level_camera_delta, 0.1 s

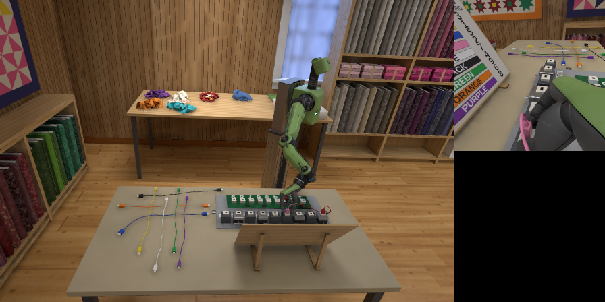R 355 887 1056, -1 81 -59, -100 -5 -4, 11, tips 15 29 124, 15 65 125, 7 43 70, -10 41 65. Base. Camera 1801, 3 47 88, 100 -6 0

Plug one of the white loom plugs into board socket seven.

R499498502500501500501t500499500i500500500m500500502r500500500
